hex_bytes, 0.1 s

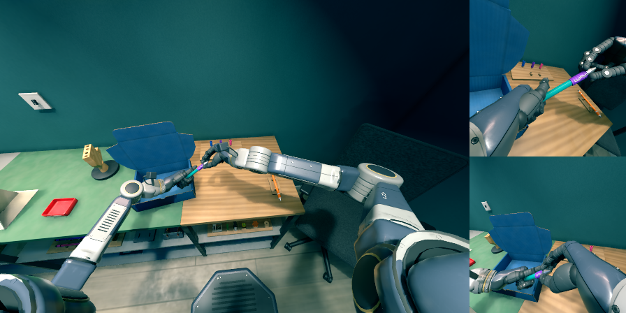R -111 465 381, -72 69 -9, -18 -6 98, 5, tips 16 35 125, 24 55 125, 7 57 126, -10 43 56, -22 42 51. L -159 580 357, 86 49 -11, -9 -7 -99, 0, tips 54 -100 78, 23 -46 57, 5 -44 52, -12 -42 47, -29 -39 50. Base. Head -5 48. Camera 1484, 0 74 67, 100 0 0

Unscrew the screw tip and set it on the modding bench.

7FE8057FE7FC8015B7FFF800800800800800800800800800800800800800800800800800800800800800FFF800800800800800800800800800800800800800800800800800800800800
